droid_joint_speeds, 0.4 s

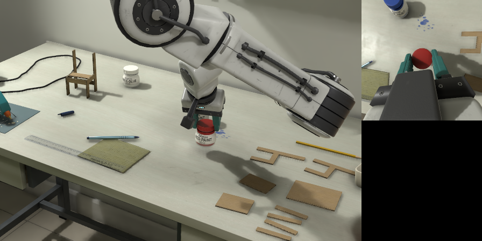R joints 4 57 -102 110 -148 71 -129, 558 416 85, 24 44 -86, 88 -48 0, 45. Torso joints 479. Camera 152 -842 783, 23 85 -47, 97 -25 2

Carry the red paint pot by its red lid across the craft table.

[0.02, -0.06, -0.12, -0.06, -0.11, -0.10, 0.04, 0.21, 0.000]
